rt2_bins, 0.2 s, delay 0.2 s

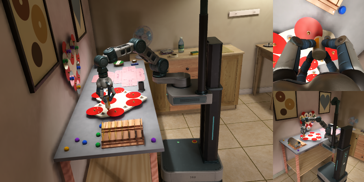R 585 294 128, 0 0 -100, 97 -26 0, 29, tips 0 -23 158, 25 0 157, 0 26 157, -24 0 157. Base. Camera 240 1659 793, 9 -91 -41, -99 -6 -9

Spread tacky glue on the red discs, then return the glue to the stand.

0 127 127 129 128 128 128 233 128 128 128 128 128 129 128 128 128 128 128 128 128 128 128
